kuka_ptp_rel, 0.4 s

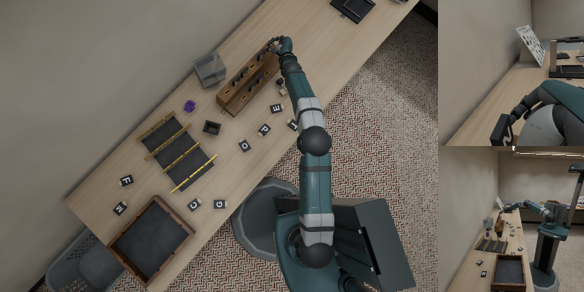R joints 102 68 54 -1 61, -75 -838 166, 41 -63 -66, -83 -56 1, 21, tips 14 21 124, 16 71 125, 7 45 63. Torso joints 672. Base. Camera 316 -235 1221, -4 -18 -98, -97 23 0

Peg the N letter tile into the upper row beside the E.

PTP_REL {A1 -0.07, A2 0.71, A3 -1.12, A4 0.43, A5 0.03}
GRIP(7.5)
SET_thumb({thumb_x -0.7, thumb_y -9.0, thumb_z 2.0})
SET_index({index_x -1.3, index_y 9.1, index_z 2.2})
SET_middle({middle_x 0.0, middle_y 0.8, middle_z 0.4})
